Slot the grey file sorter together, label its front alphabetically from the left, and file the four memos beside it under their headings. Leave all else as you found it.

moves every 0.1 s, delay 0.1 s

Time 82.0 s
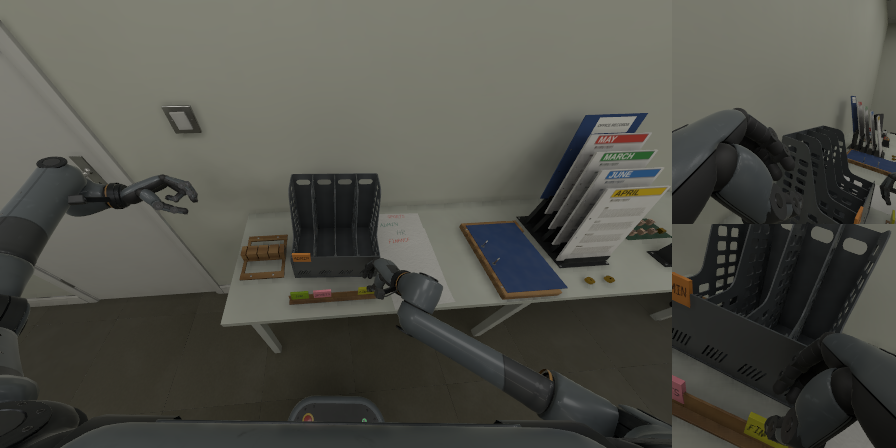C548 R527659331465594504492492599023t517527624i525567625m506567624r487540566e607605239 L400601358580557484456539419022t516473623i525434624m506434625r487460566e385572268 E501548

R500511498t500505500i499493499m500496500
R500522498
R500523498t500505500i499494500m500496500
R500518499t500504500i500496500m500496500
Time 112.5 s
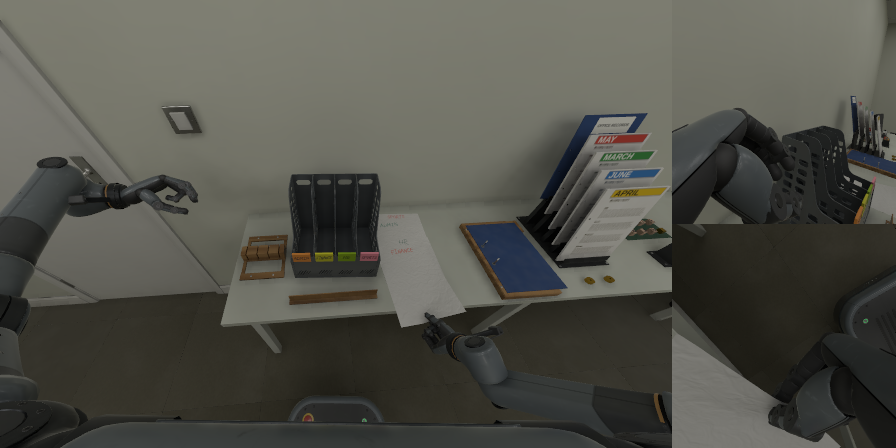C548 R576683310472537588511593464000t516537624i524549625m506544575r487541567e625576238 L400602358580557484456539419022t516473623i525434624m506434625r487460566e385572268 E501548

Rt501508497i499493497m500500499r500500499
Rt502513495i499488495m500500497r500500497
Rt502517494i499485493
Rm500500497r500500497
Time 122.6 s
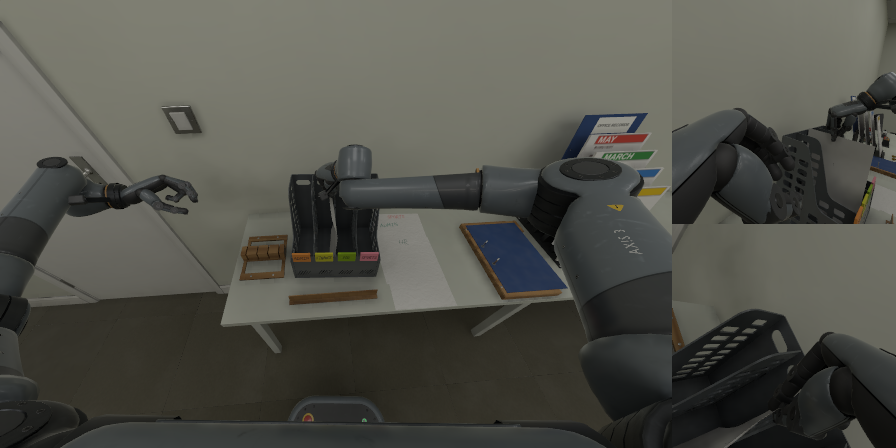C548 R497612380508597521440488579000t513540623i523546623m506545563r486543556e583550304 L400601358580557484456539419022t516473623i525434624m506434625r487460566e384572268 E501548

hold
hold
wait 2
Rt505511497i500491496m500500502r500500501
R500499500t504499499i500504500m500499505r500499505
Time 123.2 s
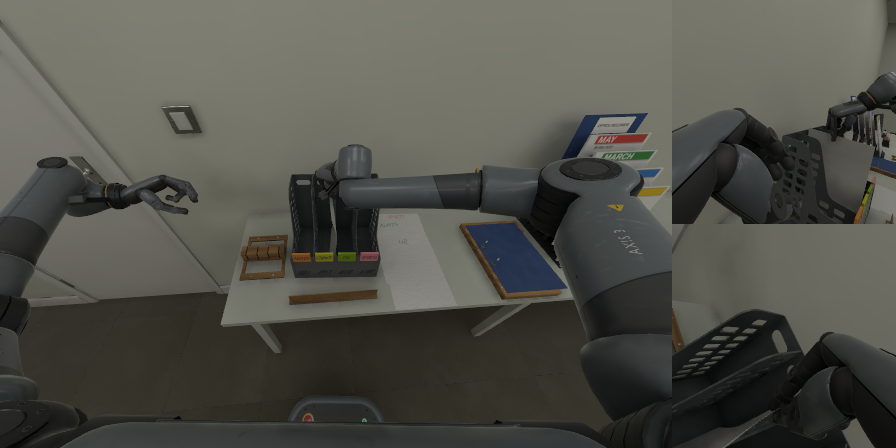C548 R497612380508597521440488579000t513540623i523546623m506545563r486543556e583550304 L400602358580557484456539419022t516473623i525434624m506434625r487460566e385572268 E501548

Rt503487500i501517502m500499510r500498508
Rt504484500i502522502r500500507
R500498499t503485501i502520501m500500506r500499505
R500494499t501493501i501509500m500500503r500499503
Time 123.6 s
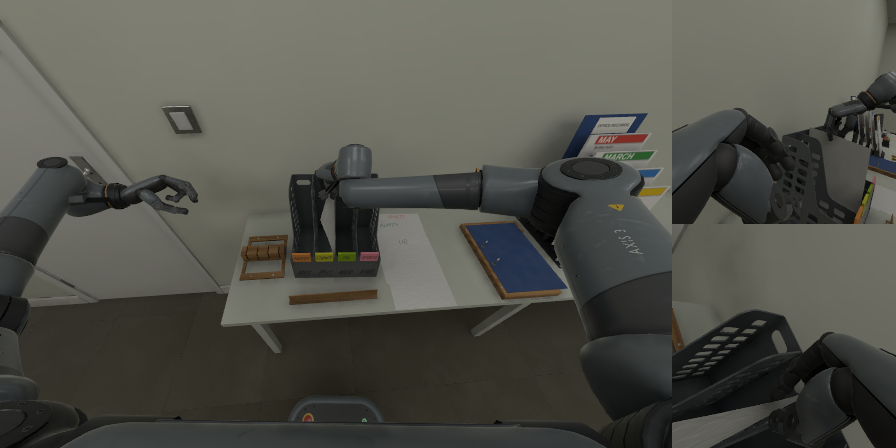C548 R497612380508597521440488579005t516531623i525560625m506544572r487541563e583550304 L400602358580557484456539419022t516473623i525434624m506434625r487460566e385572268 E501548

R499481497t500498500i500502499
R500468495500499500500i500499500
R507463492500495498500i500499500
R517467489500489495500e519472489
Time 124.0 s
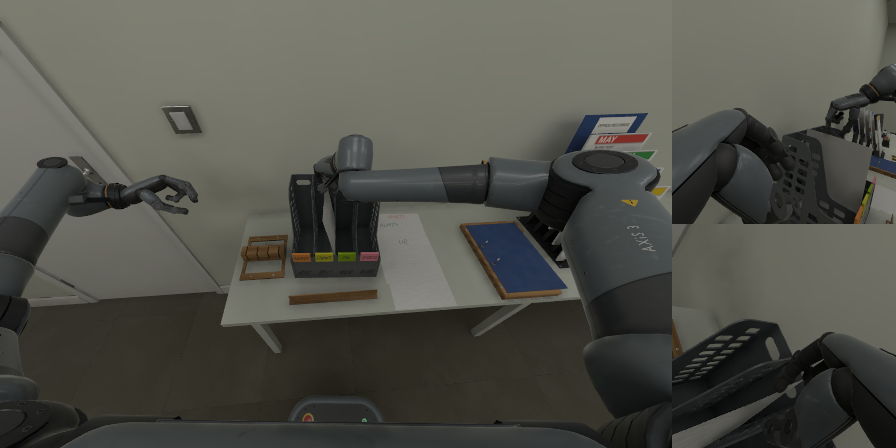C548 R497604379508597521440488579015t517524623i526569625m506544575r487540566e584546303 L400602358580557484456539419022t516473623i525434624m506434625r487460566e385572268 E501548

R531478485501481492500e528472482
R543490483501475490500
R548498482501473489500
R548499482502472489500
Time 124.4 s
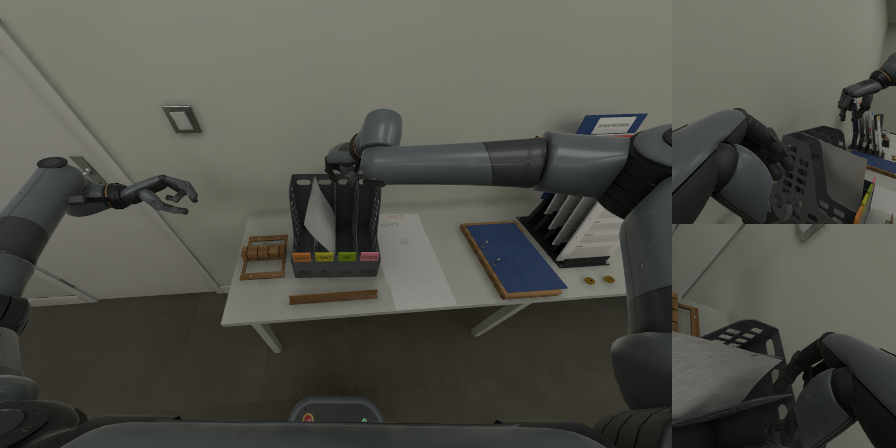C548 R509594373513596525421494561015t517524623i525568625m506544575r487540566e595535296 L401602358580557484456539419022t516473623i525434624m506434625r487460566e385572268 E501548

R547503480502472488500
R546506478501472488500
R546512476501472488500
R546519474501472488500
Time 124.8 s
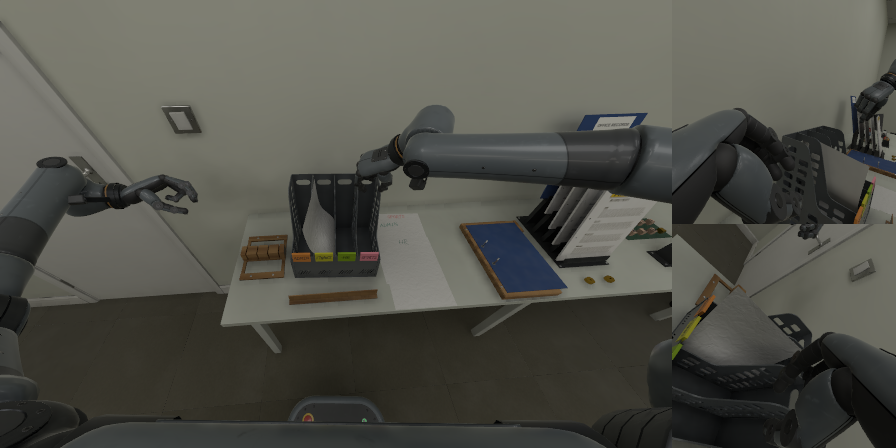C548 R529595365516592535403508524015t517524623i525568625m506544575r487540566e608530285 L400601358580557484456539419022t516473623i525434624m506434625r487460566e385572268 E501548

R546526472501472488500
R545531470501472488500e517503476
R545534469501472488500e515501476
R545535468501472488500
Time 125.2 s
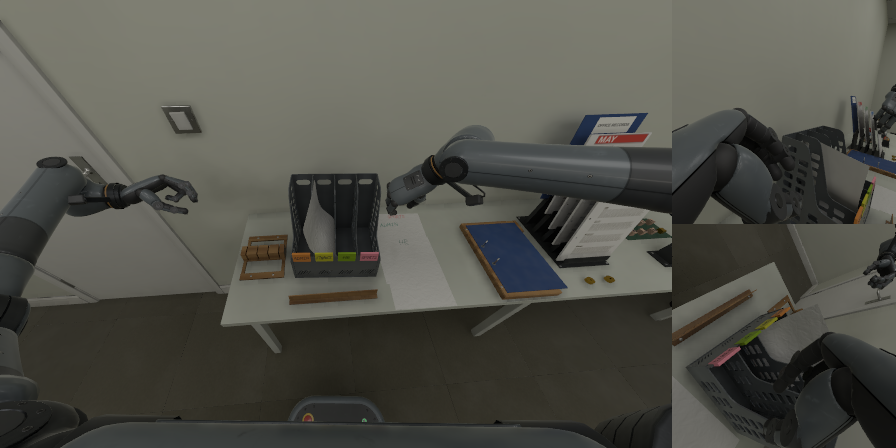C548 R547605354514589544404524483015t517524623i525568625m506544575r487540566e616531273 L400601358580557484456539419022t516473623i525434624m506434625r487460566e384572268 E501548

R545536468501472488500
R544536468501472488500
R539535471501472488500
R533535475501472488500
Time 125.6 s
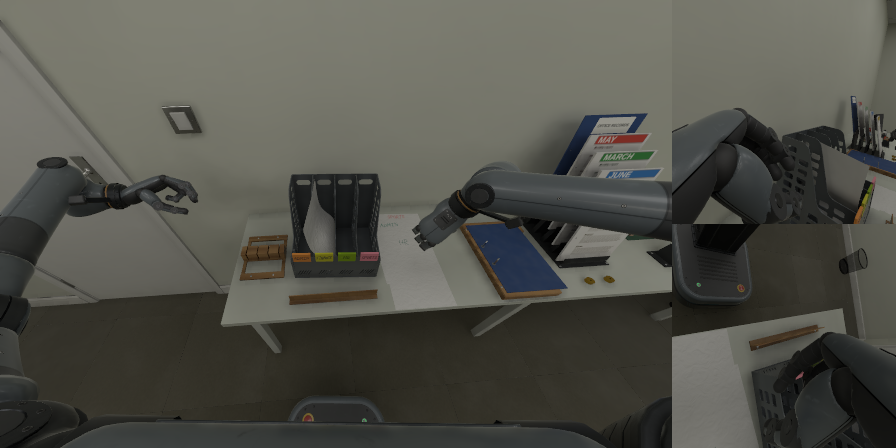C548 R566619340509585552424539448015t517524623i525568625m506544575r487540566e622533263 L400602358580557484456539419022t516473623i525434624m506434625r487460566e385572268 E501548

R523536482502472488500
R513537488502472488500
R504538493502472488500
R497539497502473488500e493515522
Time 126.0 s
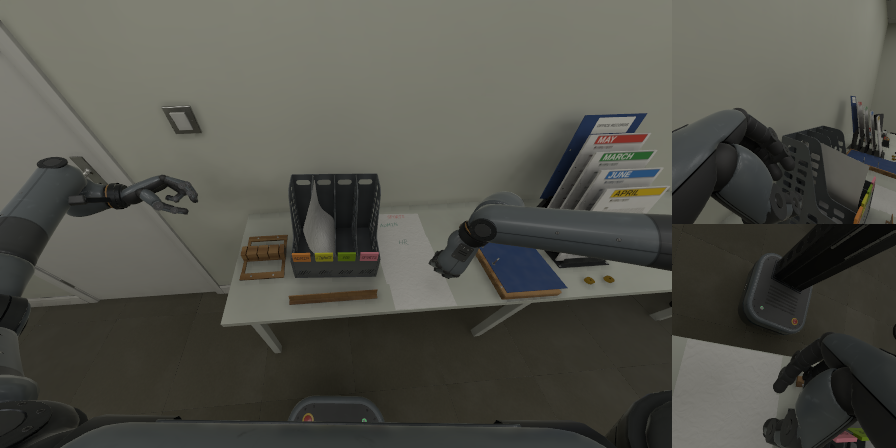C548 R576635332500583556460551424015t517524623i525568625m506544575r487540566e623537262 L400602358580557484456539419022t516473623i525434624m506434625r487460566e385572268 E501548

R493540499502473488500e490517526
R492540501502473489500
R494544502501478491500
R495546505501484494500
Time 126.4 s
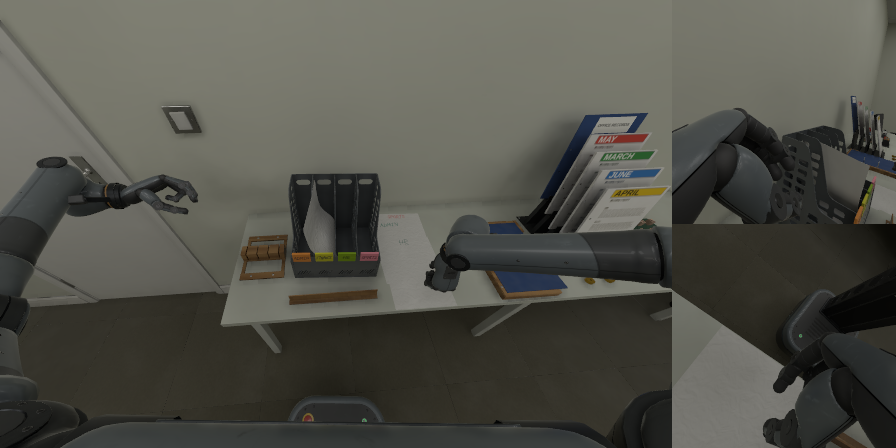C548 R574652332491582556502557418015t517524623i525568625m506544575r487540566e619544272 L400601358580557484456539419022t516473623i525434624m506434625r487460566e385572268 E501548

R497544507501491497500
R499538507
R500527505
R500517503
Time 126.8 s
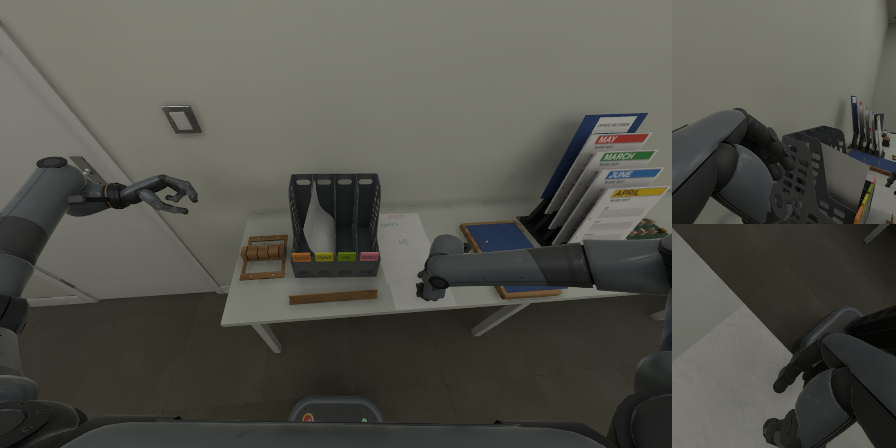C548 R573671334487582555518557420015t517524623i525568625m506544575r487540566e614556280 L400601358580558484456539419022t516473623i525434624m506434625r487460566e385572268 E501548

R500507501
hold
hold
R500500500
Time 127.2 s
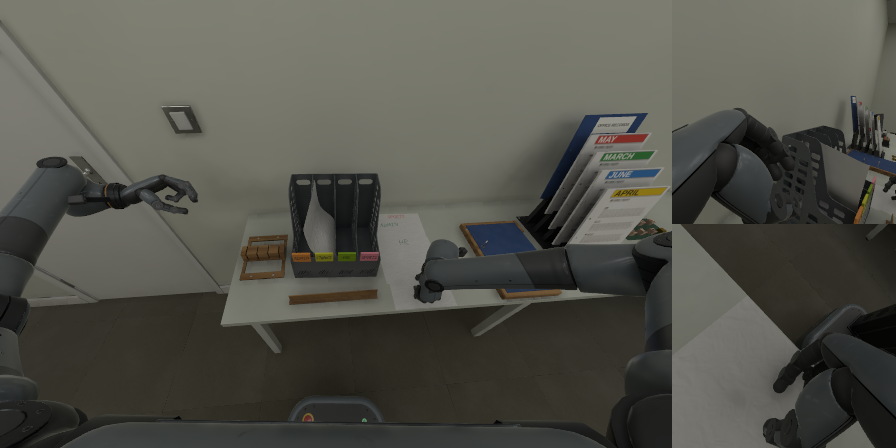C548 R573675335487582556518557420015t517524623i525568625m506544575r487540566e612559282 L400601358580557484456539419022t516473623i525434624m506434625r487460566e385572268 E501548

R500501500
R500505500
R500509499
R501509499
R501506497
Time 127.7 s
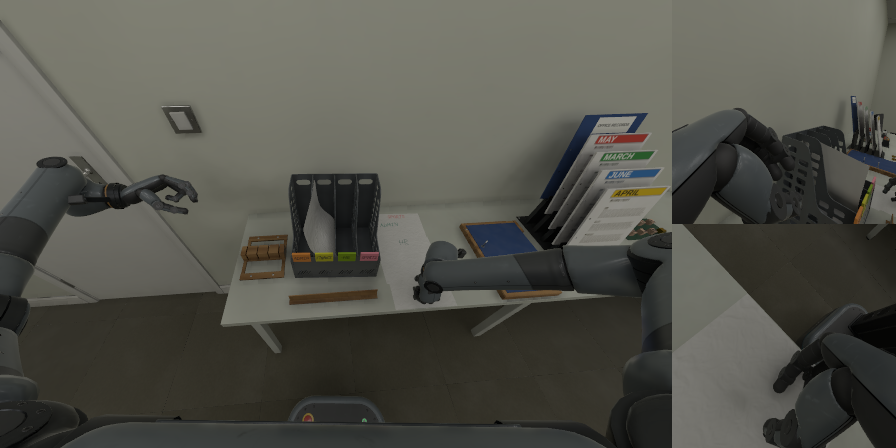C548 R573677335487582556518557420015t517524623i525568625m506544575r487540566e612561282 L400601358580557484456539419022t516473623i525434624m506434625r487460566e385572268 E501548

R501504488
R502503478i500504501e507496492
R503502472
R502499473i501508502
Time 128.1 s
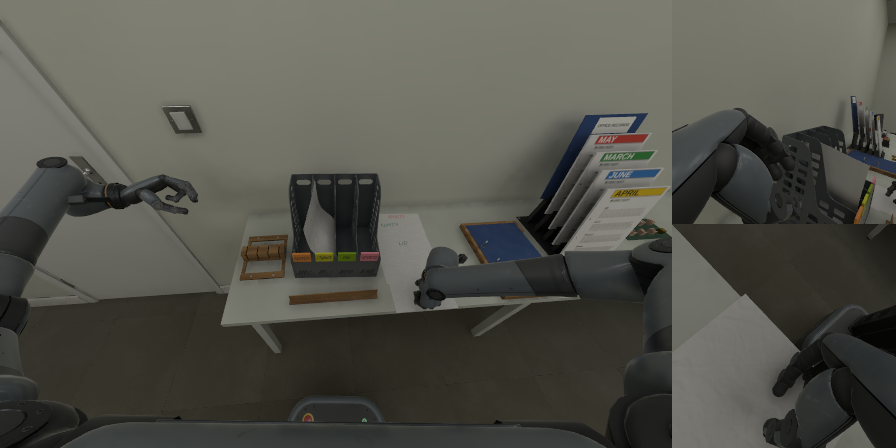C548 R574679331487582556518557420012t517524623i525563624m506544575r487540566e613561280 L400602358580557484456539419022t516473623i525434624m506434625r487460566e385572268 E501548

R502493482i501508502
R501487490501500500500i501508501
R502489479507500501500i500503500
R504495461513500503500i500498500
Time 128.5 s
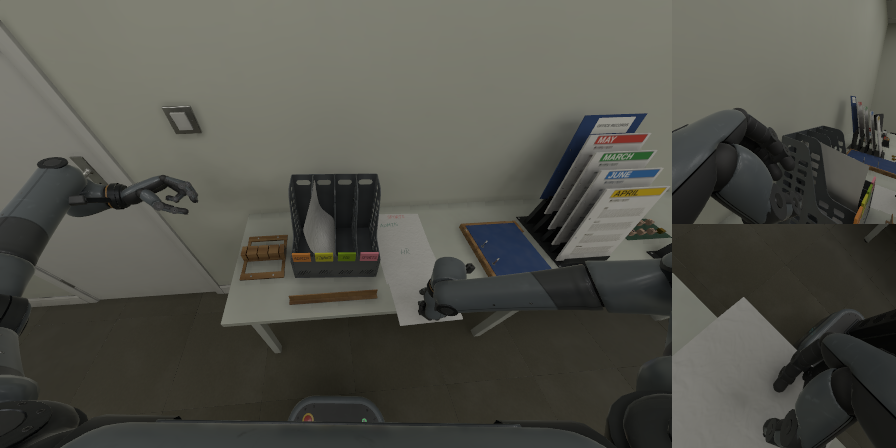C548 R574676323487582556518558420016t517524623i526571625m506544575r487540566e617558276 L400602358580557484456539419022t516473623i525434624m506434625r487460566e385572268 E501548

R505500449517500505500i500497500
R504504450518500505500
R503512464518499505500
R502519481517498505500
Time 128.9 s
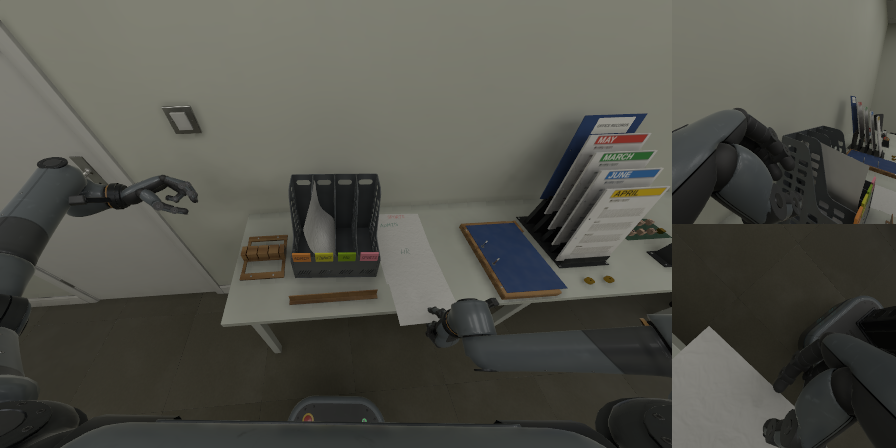C548 R576675306484566573515575435016t517524623i525569625m506544575r487540566e625559258 L400601358580557484456539419022t516473623i525434624m506434625r487460566e385572269 E501548

R502522491517498505500
R502522496516498504500
R502515506513498503500
R500505517509499502500
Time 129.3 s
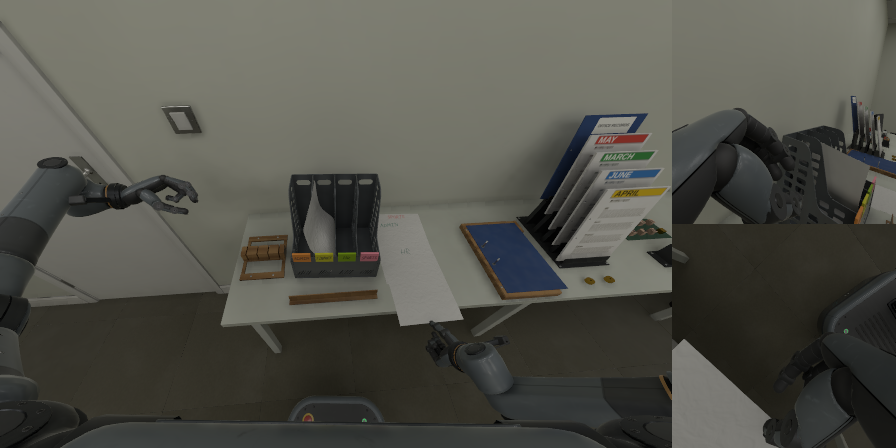C548 R577683301479545587511589456016t517524623i525569625m506544575r487540566e627569245 L400602358580557484456539419022t516473623i525434624m506434625r487460566e385572268 E501548

R499499522
R498498519501500501500
R499499511
hold
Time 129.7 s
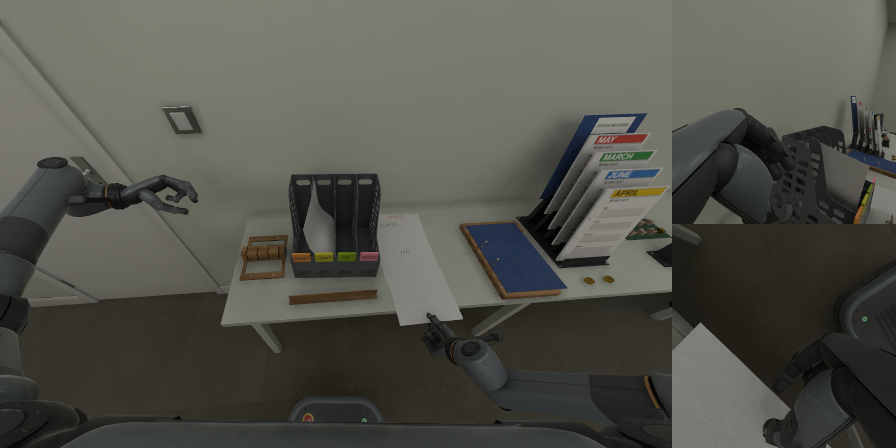C548 R576683309477538590509593464016t517524623i525569625m506544575r487540566e625573246 L400602358580557484456539419022t516473623i525434624m506434625r487460566e385572268 E501548

hold
hold
Rt500502500i500496500
Rt500504500i500494499
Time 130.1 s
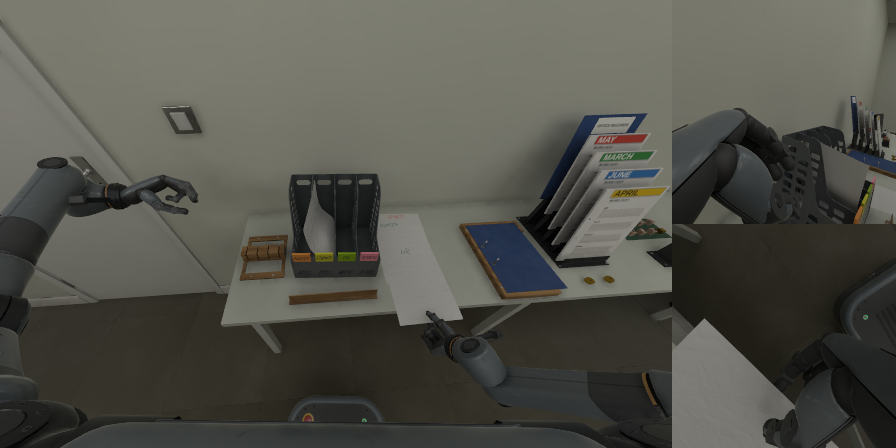C548 R576683310477537590509593464016t517524623i525569625m506544575r487540566e625573246 L400602358580557484456539419022t516473623i525434624m506434625r487460566e385572268 E501548

Ri500494499
Rt500504500i500495500
Rt500503500
Rt500503500i500496500
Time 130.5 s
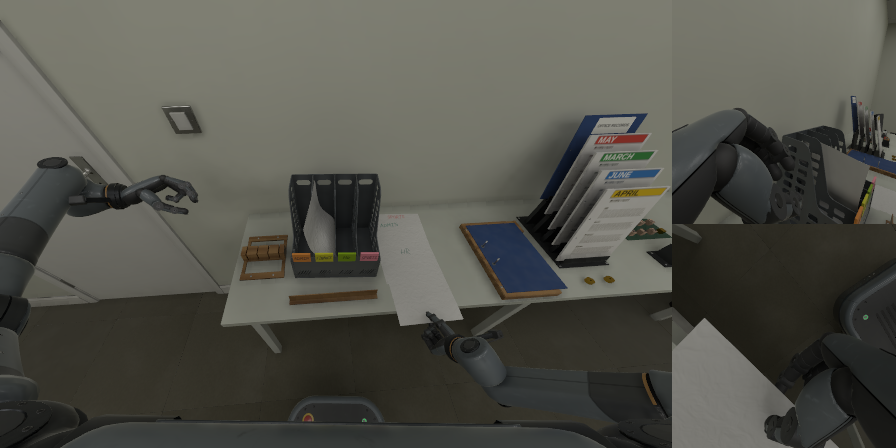C548 R576683310477538590509593464008t517528623i525562625m506544575r487540566e625573246 L400602358580557484456539419022t516473623i525434624m506434625r487460566e385572268 E501548

Rt500504500i500495500
Ri500495500
Rt500504500i500495500
Rt500504500i500494500
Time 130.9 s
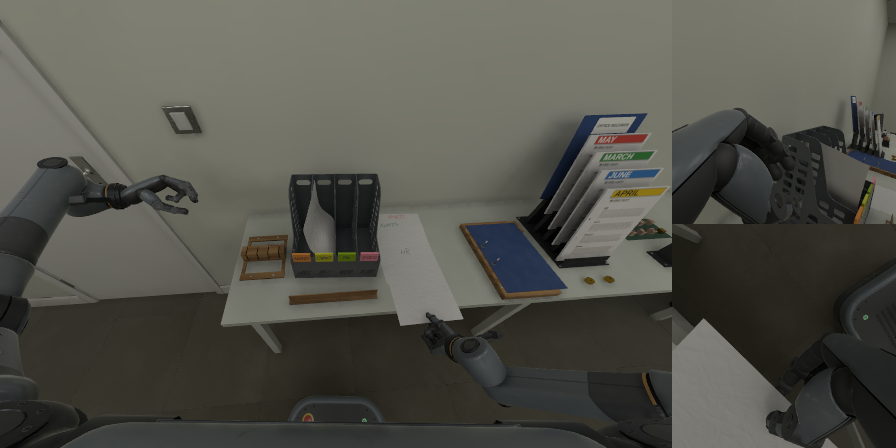C548 R576683310477538590509593464001t517532623i524557625m506544575r487540566e625573246 L400602358580557484456539419022t516473623i525434624m506434625r487460566e385572268 E501548

Rt499504500i499495499
Rt499504500i499494498
Rt500504500i500495498
Rt501505500i500497499
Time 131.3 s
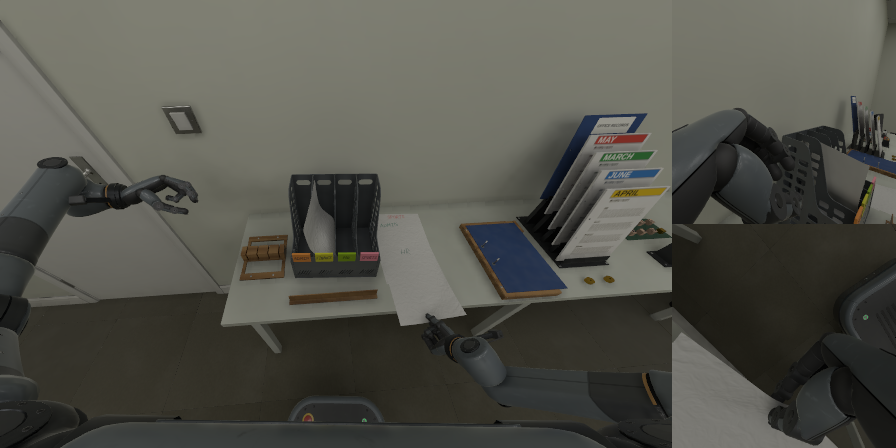C548 R576683310477537590509593464000t516536624i524551624m506544575r487540566e625573246 L400602358580557484456539419022t516473623i525434624m506434625r487460566e385572268 E501548

Rt501506500
Rt501507499
Rt500506499
Rt501507498i500495499m500500499
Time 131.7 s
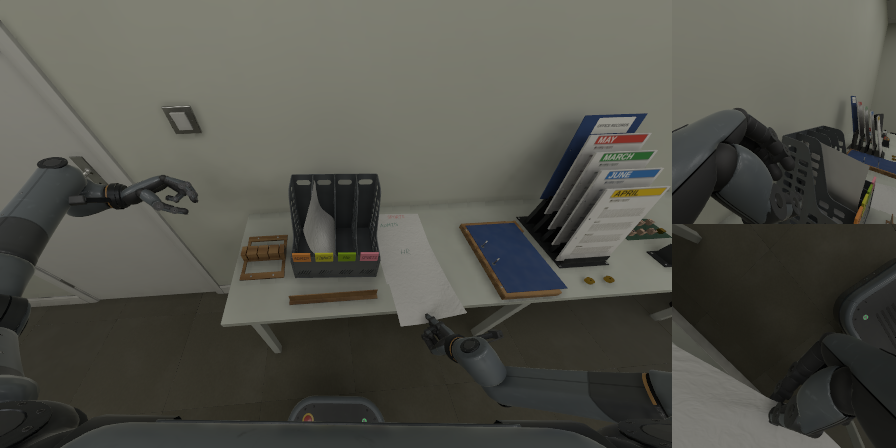C548 R576683310477538590509593464000t516539625i524552625m506544575r487540566e625573246 L400602358580557484456539419022t516473623i525434624m506434625r487460566e385572268 E501548

R500499500499500500500t501512496i499490496m500500497r500500498
R501492501495499498500t502516494i499485494r500500497
R503483502490499497500t502516494m500500497r500500497
R504474504484499495500m500500497r500500497
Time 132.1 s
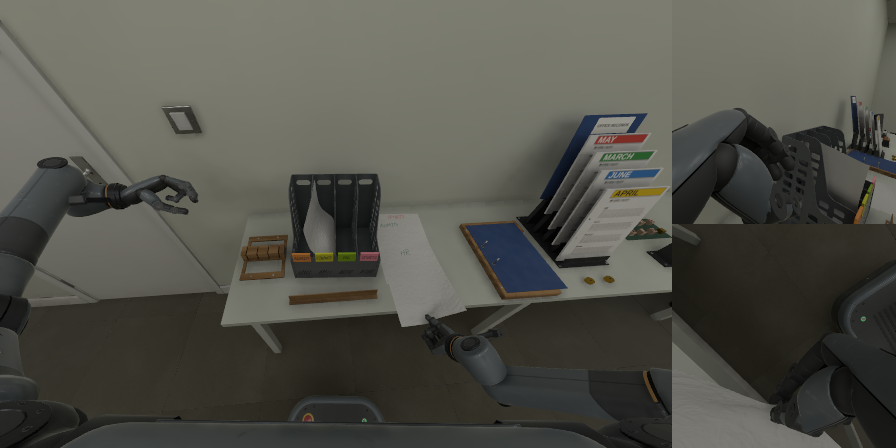C548 R576682310477540589510591461000t515541624i524550625m506544572r487540565e626571248 L400602358580557484456539419022t516473623i525434624m506434625r487460566e385572268 E501548

R505468504480499494500m500500497r500500497
R505461507479499494500m500500497r500500497
R503455513480499494500m500500497r500500497
R501451517481500494500m500500497
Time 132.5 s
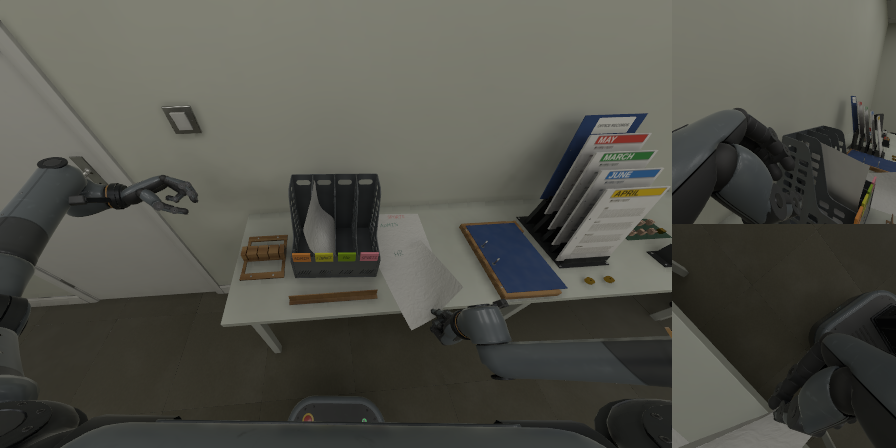C548 R579670311480564574517577439000t513542623i524548624m506544569r487540561e626553257 L400602358580557484456539419022t516473623i525434624m506434625r487460566e385572268 E501548

R500446521481501494500m500500497r500501498
R499441523481503495500m500500497r500501498
R498438523482507498500m500501498
R498440521484513501500r500501499
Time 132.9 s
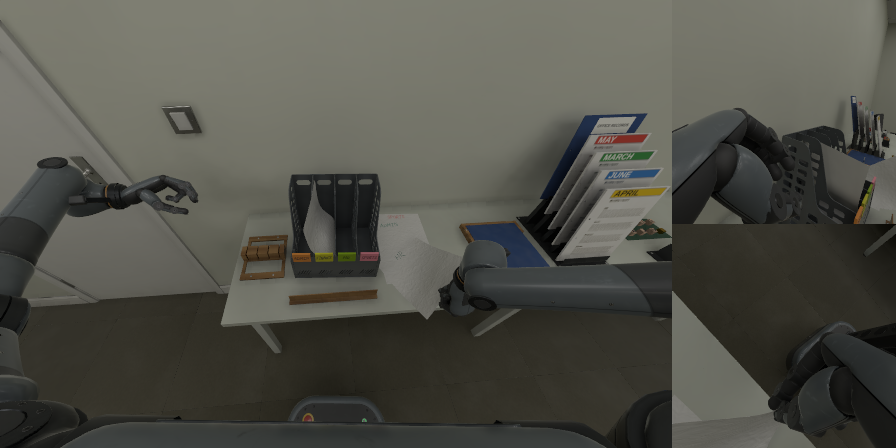C548 R579648318485583554521556420000t513543623i524548624m506544565r487541558e623538262 L400602358580557484456539419022t516473623i525434624m506434625r487460566e385572268 E501548

R499445518488521505500m500501499
R499451514492526507500r500501499
R500458511495528508500
R500464509497529509500
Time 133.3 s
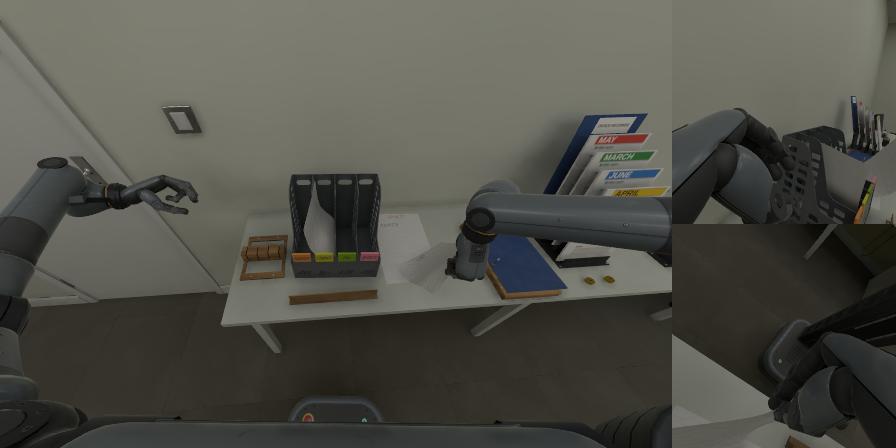C548 R578624324492591541495541409000t513543623i524548624m506545563r487542557e622530262 L400602358580557484456539419022t516473623i525434624m506434625r487460566e385572268 E501548

R500467508498529509500e501489487
R500468507498529509500
R500468507498529509500
R500469506498528509500
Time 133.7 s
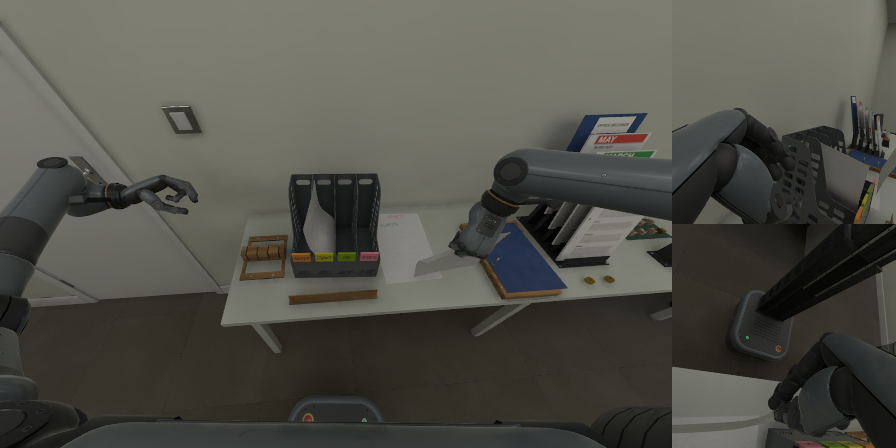C548 R578609328498592540452534419000t513543623i524548624m506545563r486543556e622526256 L400602358580557484456539419022t516473623i525434624m506434625r487460566e385572268 E501548

R500468507499528509500
R499467507499528509500
R497467508498528509500
R496466508499528508500
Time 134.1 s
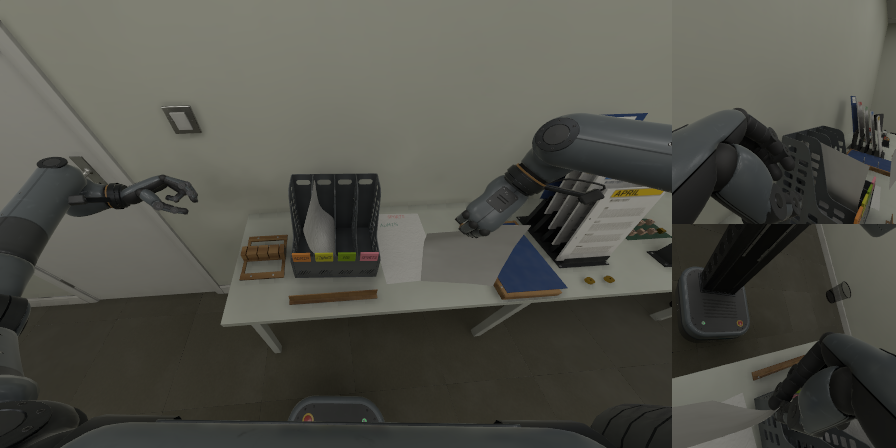C548 R578595331502593538419524446000t513543623i524548624m506545563r486543556e624525249 L400601358580557484456539419022t516473623i525434624m506434625r487460566e385572268 E501548

R495465508499528508500
R494464508500528509500
R493463509500529509500
R492462509500529508500
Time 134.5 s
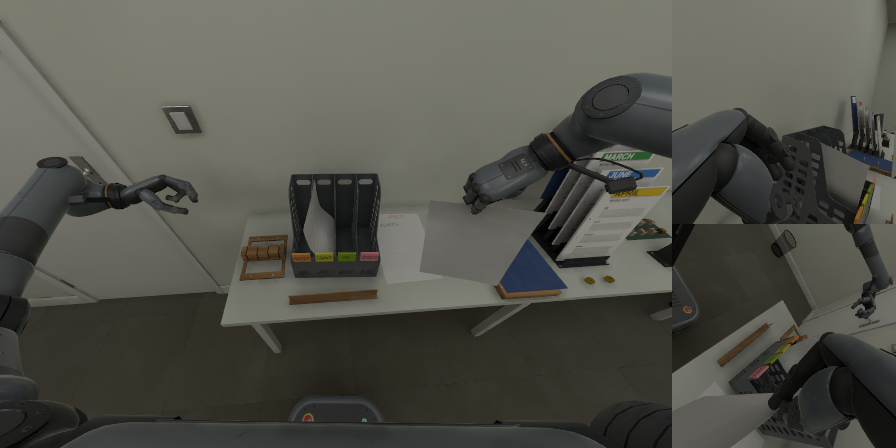C548 R576580334506594534402512484000t513543623i524548624m506545563r486543556e624524242 L400602358580557484456539419022t516473623i525434624m506434625r487460566e385572268 E501548

R490460510500528508500
R489460510500528508500
R489459510501529508500
R488459510501529508500
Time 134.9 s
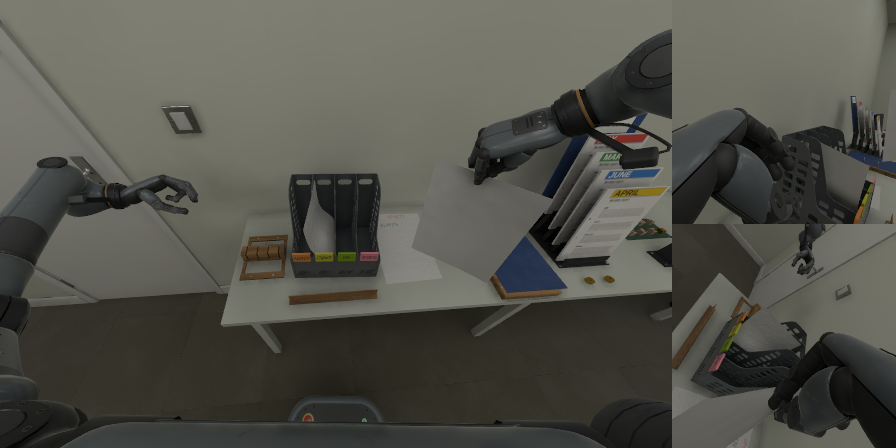C548 R572564338509595530404501526000t513543623i524548624m506545563r486543556e624523239 L400602358580557484456539419022t516473623i525434624m506434625r487460566e385572268 E501548

R486459511501529509500
R482460512500528509500
R473461515500527508500
R462464517501524507500e489484533
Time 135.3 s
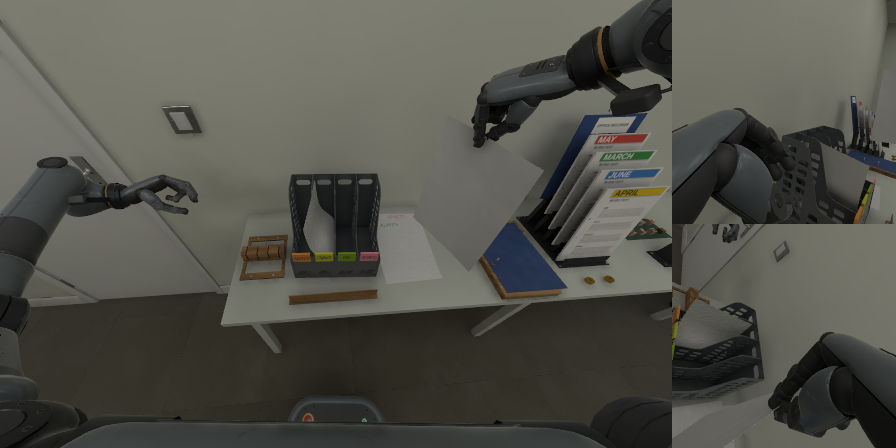C548 R566546343510596527424490564000t513543623i524548624m506545563r486543556e624521241 L400601358580557484456539419022t516473623i525434624m506434625r487460566e385572268 E501548

R451474519501517505500
R444483519501510503500
R441493519
R440496518e470483544
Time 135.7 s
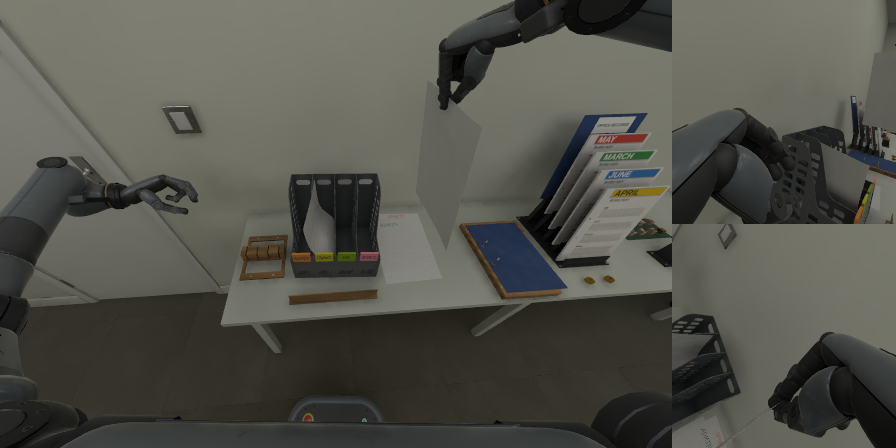C548 R547534350510596524444486581000t513543623i524548624m506545563r486543556e617514258 L400601358580557484456539419022t516473623i525434624m506434625r487460566e385572268 E501548

R440497518e466484542
R443497516e464487538
R452498513e468491530
R464498511e474493521
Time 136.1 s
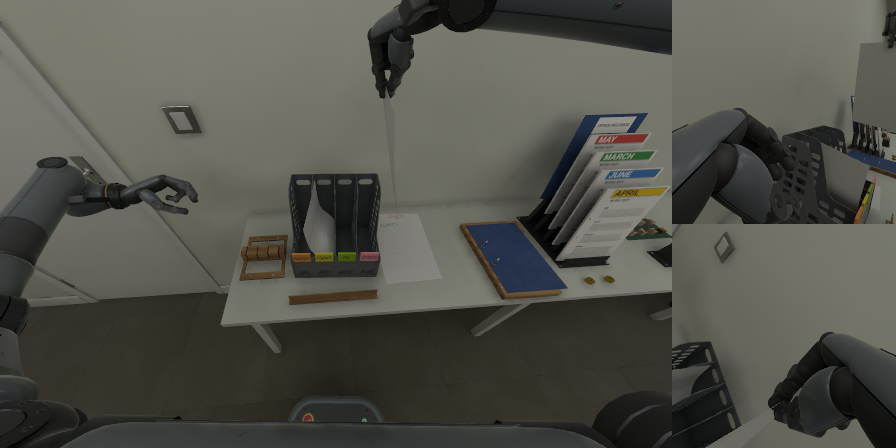C548 R521533358511597524445486582000t513543623i524548624m506545563r486543556e603508276 L400602358580558484456539419022t516473623i525434624m506434625r487460566e385572268 E501548

R478499507
R488500503500500501500
R496499501
hold
